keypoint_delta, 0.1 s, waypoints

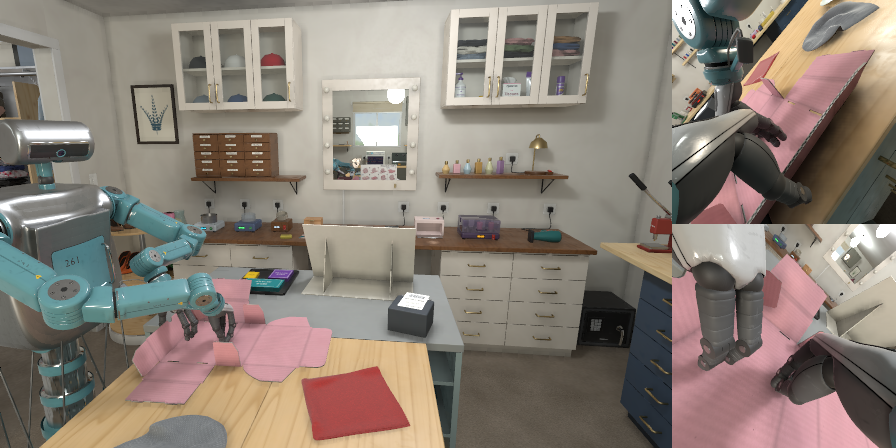R -334 570 1005, 0 100 1, 23 -1 97, 0, tips 12 46 122, 21 46 124, 3 47 123. L -467 548 1003, -2 100 1, -93 -2 37, 76, tips 15 -1 124, 21 -92 125, 4 -92 125. Base. Camera 585, 0 22 97, 100 1 0

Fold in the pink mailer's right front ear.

R499509500501499499501500499t507527485i498483491m502492496 L534522497496499500504499497t500500500i500500500m500499500 B500499500
